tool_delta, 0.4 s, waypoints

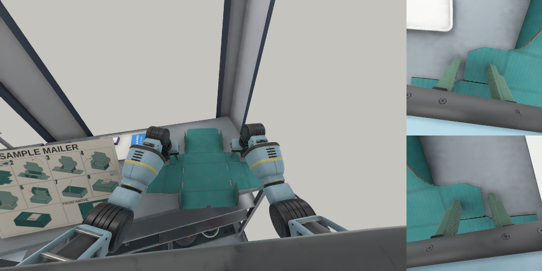R 178 579 491, -12 96 24, 99 10 6, 46. L -161 579 470, 7 97 25, 99 -9 6, 46. Base. Head -5 42. Camera 599, 0 67 74, 100 0 0

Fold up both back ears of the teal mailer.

R498487507500499501500 L498513507500499500500 B500500500
